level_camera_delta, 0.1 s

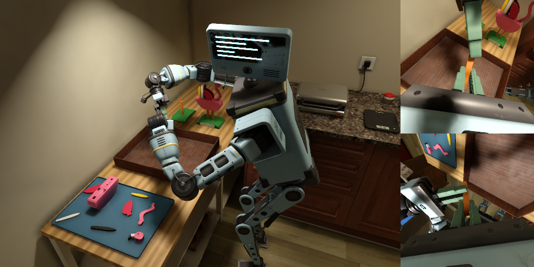R -198 729 1216, 32 73 -61, 1 64 77, 11. L -201 765 1178, 2 64 77, 100 0 -3, 11. Base. Camera 1010, -2 56 83, 100 3 0

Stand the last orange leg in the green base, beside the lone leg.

R500500500500500500489 L500500500500500501514 B500500500
